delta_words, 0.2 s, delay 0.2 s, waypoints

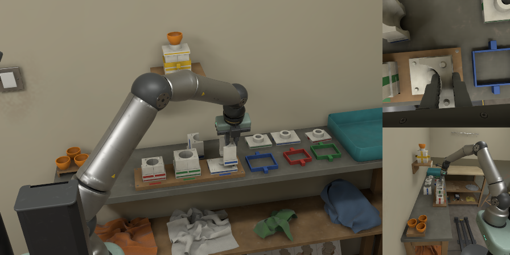R 93 827 1359, -4 95 31, 99 0 14, 18. Base. Camera 936, -3 49 87, 100 6 0

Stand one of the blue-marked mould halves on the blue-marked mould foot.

R down 12 away 2 close 9 B500501500
